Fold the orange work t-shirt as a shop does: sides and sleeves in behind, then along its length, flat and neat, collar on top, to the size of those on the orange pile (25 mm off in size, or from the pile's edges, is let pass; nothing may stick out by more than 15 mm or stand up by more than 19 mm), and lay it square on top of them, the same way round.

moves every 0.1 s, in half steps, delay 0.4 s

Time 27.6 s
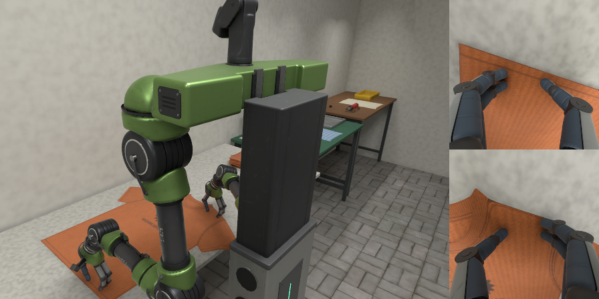C521 R488711590501600499581499441052t500465645i512534647m488534647e533660499 L390711472501600500410501544053t500535645i512465646m488465646e472659410

R501504498t500500502m500498501 Lt500500502i500502501m500502501
R501504498i500500501m500500501 L500504497t500502502
Rt500498502 L500506497i500500501
R501506498 Lm500500501
Rm500501501 Lt500503502i500499501
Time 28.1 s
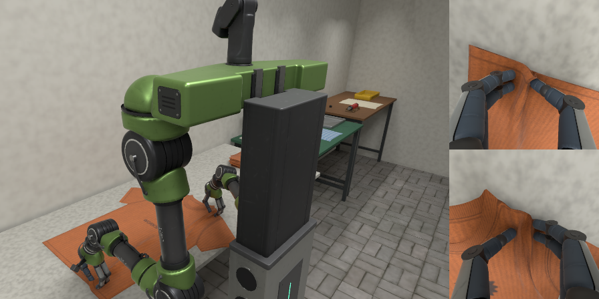C521 R488711590502600499581498441026t500479643i512522645m488522645e533660499 L390712472502600499410502544024t500519642i512478644m488478645e472659411

Rt500495501i500503501m500503501 Lt500506502i500497501m500497501
Rt500492502i500506501m500506501 Lt500510502i500494501m500494501
R501506498t500491502i500507501m500507501 Lt500511502i500493501m500493501
Rt500492502i500507501m500507501 L500506500t500511502i500493501m500493501
Rt500492501i500505500m500506501 Lt500510502i500493501m500494501
Rt500492501i500504500m500505501 Lt500509502m500495501
R500506500 Lt500508502i500496501m500496501
Rt500501501i500498500m500499500 Lt500500501i500501500m500501500
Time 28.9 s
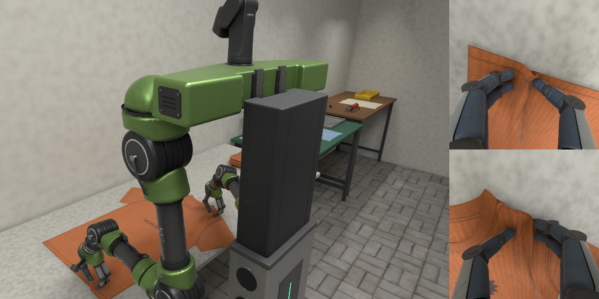C521 R488711590502600500581499441033t500475644i512526646m488525646e533660499 L390711472502600499410502544031t500524644i512475646m488475646e472659411

Rt500509499i500492499m500493499 L501506498t500492499i500507499m500507499
R500506497t500518495i500486497m500486497 Lt500485496i500512497m500512497
Rt500521493i500484496m500484496 Lt500482495i500514497m500514497
Rt500515495i500488497m500488497 L501506498t500487496i500511498m500512498
R501502498t500505500i500494500m500494500 Lt500495500i500505500m500506500
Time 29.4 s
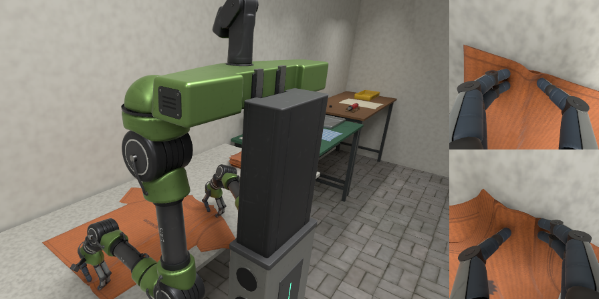C521 R488711590501600500581499441042t500471645i512530647m488529646e533660499 L390711472501600499410501544042t500529645i512470647m488470647e472659410

Rt500498503i500499501m500499501 L501504498t500501502m500502501
R501502498t500496504i500501502m500501502 Li500499501m500499501
R501504498t500496503m500502502 Lt500503502i500499501m500499501
R501506498i500502501 L498506499t500504502i500498502m500498502
Ri500502501
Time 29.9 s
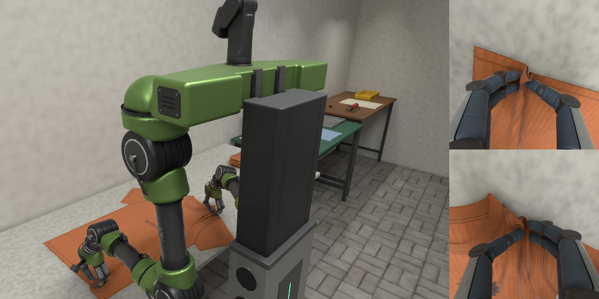C521 R488712590502600499581498441006t500490640i512514644m488513643e533660499 L390712472502600499410502544010t500512641i512485644m488485644e472659411

Rt500496502 Lt500504502
Ri500502501m500503501 L501508498t500504502i500498501m500498501
R500506500t500493503i500504502m500506502 Lt500506502i500496501m500495501
Rt500489503i500507502m500508502 L501508498t500509502i500493501m500493501
Rt500488502i500508501m500509502 L501506498t500510502m500492501
Rt500488502i500508501m500508502 Lt500511502i500493501m500493501
R501506498t500489502i500507501m500507501 Lt500510502i500494501m500494501
Rt500490502m500507501 Lt500509502i500495501m500495501
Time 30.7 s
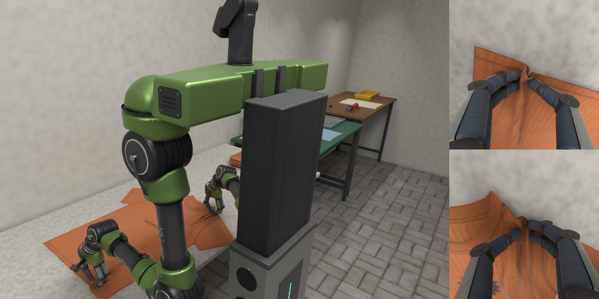C521 R488711590502600499581498441010t500488643i512515645m488515645e533660499 L390712472502600499410502544013t500514643i512484645m488484645e472659411

Rt500491502m500506501 Lt500508502
Rt500499501i500499500m500500501 Lt500501501i500500501m500500501
R501506498t500509498i500492498m500492498 Lt500490497i500508498m500508498
Rt500519493i500484495m500484495 L500506500t500480492i500516495m500516495
Rt500523491i500482494m500481494 Lt500477490i500519493m500519493
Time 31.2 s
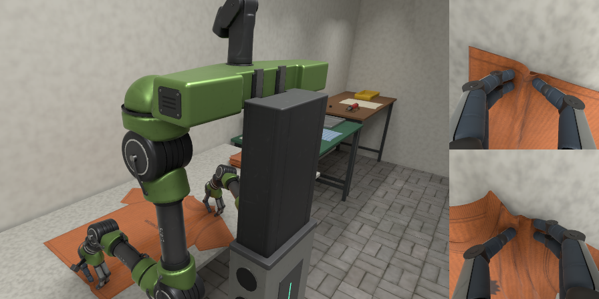C521 R488711590502600500581498441029t500477644i512524647m488523646e533660499 L390711472502600499410502544029t500523644i512476646m488476646e472659410

Rt500517493i500485495m500485495 L500504500t500482492i500516495m500516495
Rt500507498i500492498m500493498 Lt500492498i500508498m500509498
R501502498t500501501i500496500m500498501 L501504498t500498501i500503500m500504500
R501504498t500498503i500500501m500501502 L501506498t500501502i500500501m500501501
Rt500497503i500501501m500502502 Lt500503503i500499502m500499502
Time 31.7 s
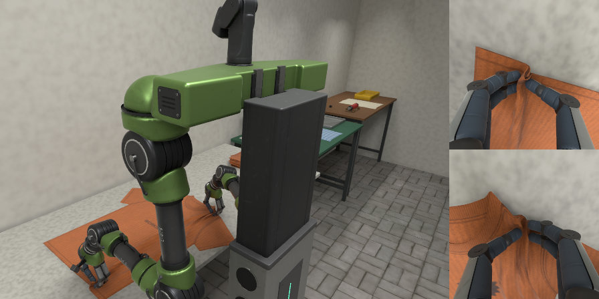C521 R488712590502600499581498441003t500492640i512512643m488511643e533660499 L390712472502600499410503544001t500507638i512489642m488488642e472659410

Rt500497503 Lt500504503i500498502m500498502
Rt500497502i500502501m500503502 Lt500505503i500497502m500497502
Rt500496502i500502502 Lm500497502
R501508498m500503502 Li500496502
Rt500494502i500503501m500504502 Lt500506503i500495502m500495502
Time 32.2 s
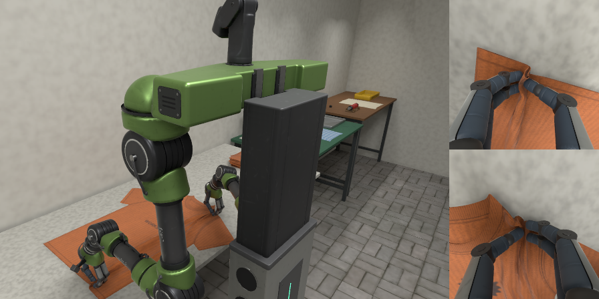C521 R488712590502600499581498441002t500491642i512511644m488510644e533660499 L390712472502600499410502544001t500508641i512490643m488490643e472659411

R501506498t500493502i500505501m500506502 L501506498t500508503i500494502m500494502
Rt500492502i500506501m500507502 Lt500509503i500493502m500493502
Rt500492502m500507502 Lt500509503i500494502m500494502
Rt500493502i500505501m500507502 Lt500509503i500494502m500494502
R500506497t500498501i500501501m500502501 Lt500503501i500498501m500498501
Rt500506499i500495499m500496499 L501508498t500496499i500503499m500503499
Rt500513495i500489496m500490497 Lt500489496i500509497m500509497
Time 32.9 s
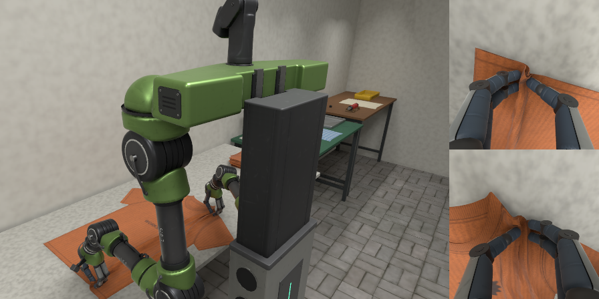C521 R488711590502600499581498441013t500485644i512516646m488514645e533660499 L390712472502600499410502544011t500514643i512485645m488485645e472659411

Rt500517493i500486495m500487496 L501506498t500485494i500512496m500512496
Rt500516492i500486495m500487495 Lt500483491i500515494m500515494
Rt500512495i500489497m500490497 L501504498t500486493i500512496m500512496
Rt500509496i500491497m500492497 Lt500488495i500509497m500510497
R501504498t500508497i500493498m500494498 L501506498t500490496i500508498m500509498
Rt500506498i500495498m500495499 Lt500491496i500507498m500507498
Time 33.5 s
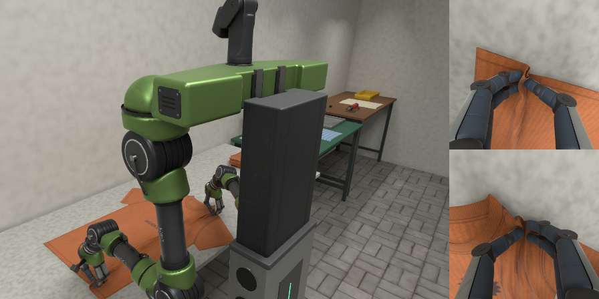C521 R488712590502600499581498441001t500492641i512511644m488509643e533660499 L390712472502600499410502544001t500507641i512490643m488489643e472659411

Rt500504499i500496499m500497500 Lt500493498i500505499m500506499
R500506500t500508497i500493498m500493498 Lt500489495i500509497m500510497
Rt500511495i500490497m500491497 Lt500487494i500510496
Rt500518490i500485493m500486493 Lt500480489i500516493m500517493
R501506498t500521488i500482492m500483492 Lt500478487i500518492m500518492
R501504498t500524486i500480490m500481491 L500506497t500476485i500519491m500520490
Rt500524485i500479490m500480490 Li500520490
hold
R501506498t500525485 L501506498
hold
L501508498
R501504498 Lm500520490
L501506498
hold
R500506500
hold
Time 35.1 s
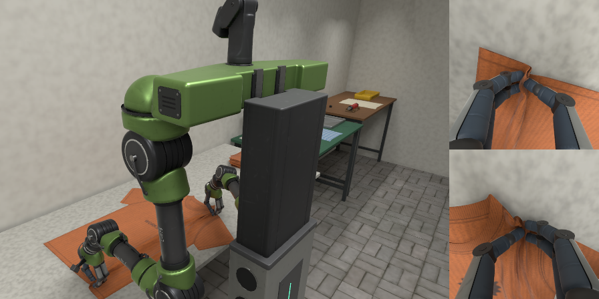C521 R488712590502600499581498441000t500492642i512509645m488508644e533660499 L390712472502600499410502544000t500507642i512491644m488491644e472659411

hold
R500498500500500503500 L498498499500502503500
R496488502502500504500 L496488502502502504500
R493474505503500505500i500479489 L492474506503500505500
R489460509503498505500 L487460509503498505500
R484450515503496505500 L481450513505496504500
R480444520503496505500m500479489 L477444517505496504500
R473440525505496507500 L472440520506496505500
R469436526506496508500 L468436525506496508500
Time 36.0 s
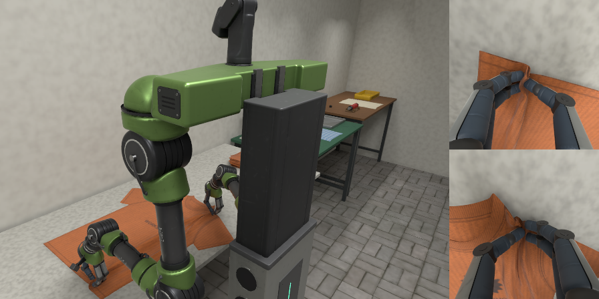C521 R488710590500600500581500441000t500493642i512509645m488508644e533660499 L389710472500600500410500545000t500507642i512492644m488491644e472659410

R467436529508496509500 L465436528508496509500
R468440528508498509500 L466442527508498509500
R477458520 L476458519
R488478511503500503500
hold
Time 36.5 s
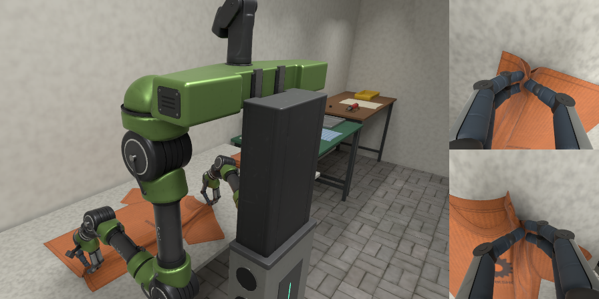C521 R483699595496600503582505443000t500493642i512509645m488508644e531660504 L384699477497600503409495542000t500507642i512492644m488491644e468660414

hold
hold
hold
hold
hold
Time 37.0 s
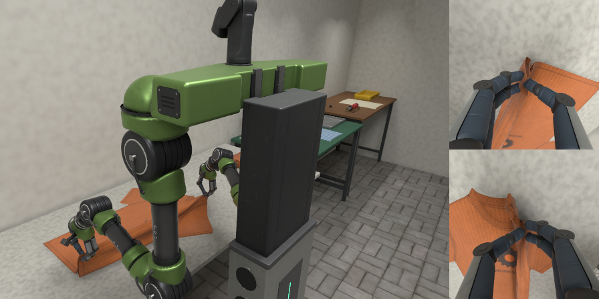C521 R478691599492599506582510444000t500493642i512509645m488508644e529660508 L379691481492600507409490541000t500507642i512492644m488491644e464660417

hold
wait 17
R493484505502498501500 L493484505502498501500
R484468513503498503500 L482468511503496503500
R473456522505498504500 L472456520505496504500
R466452527505498504500 L466452527503496505500
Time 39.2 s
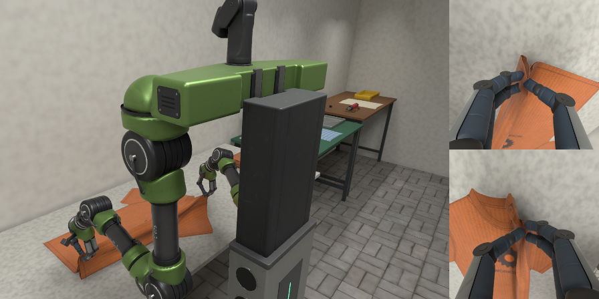C521 R478691599492599506582510444000t500493642i512509645m488508644e529660508 L379691481492600507409490541000t500507642i512492644m488491644e464660417

R463450531505498504500 L461450530503496505500
R459446536505498504500 L457446534503496505500
R454442537505498504500 L454442537505496504500
R453438539505496504500 L453438539505496504500
R450436539505496507500 L450436539506496505500
